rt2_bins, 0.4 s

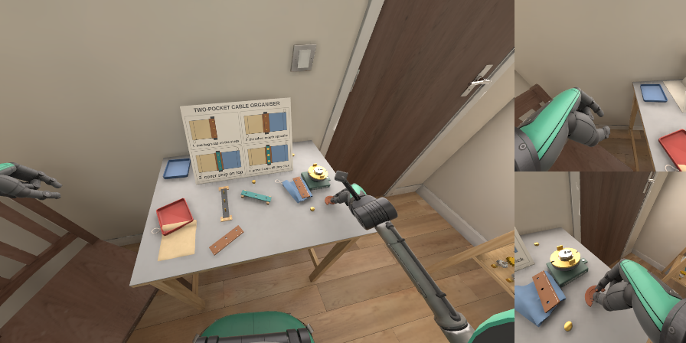R 472 -303 50, 40 26 -88, 61 -79 5, 0, tips 15 40 125, 16 56 126, 6 44 68, -10 41 61, -22 40 55. L 438 486 200, 25 -37 -89, -86 -50 -3, 11, tips 15 -28 125, 15 -65 126, 7 -44 74, -10 -40 66, -21 -39 59. Base. Camera 137 -5 543, 70 -5 -71, -6 -100 1

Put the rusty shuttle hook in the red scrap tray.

0 128 149 159 128 128 144 253 128 128 128 128 128 128 128 128 128 128 128 128 128 128 128 128 128 128 128 128 128 225 128 128 128 128 128 128 128 128 128 128 128 128 128 128 128 128 128 128
